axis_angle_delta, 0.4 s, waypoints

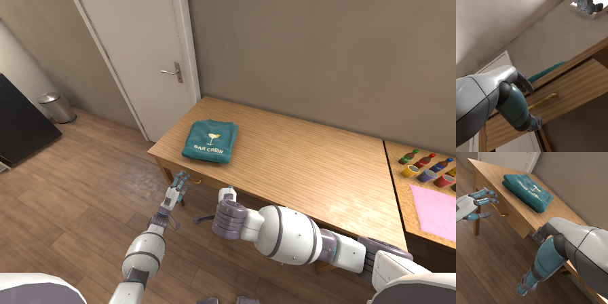R 388 8 855, 0 0 -100, 100 -7 0, 119, tips 21 -13 152, 30 129 154, 6 130 155. L 600 238 723, 88 -40 -25, -23 10 -97, 79, tips 21 -13 153, 30 -105 155, 6 -121 154. Base. Head 0 49. Camera 104 0 1547, 66 0 -75, 0 -100 0

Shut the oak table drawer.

right position: -1.5 -0.5 3.6; rotation: 0.50 0.72 -0.48 0.4; thumb: 0.0 -0.1 0.0; index: 0.0 0.1 0.0; middle: 0.0 0.0 0.0
left position: -5.1 2.2 0.1; rotation: 0.65 0.53 -0.54 0.6; gripper: 7.1; thumb: 0.0 0.1 0.0; index: 0.0 0.1 0.0; middle: 0.0 1.7 0.1
base: 0.0 0.0 0.0
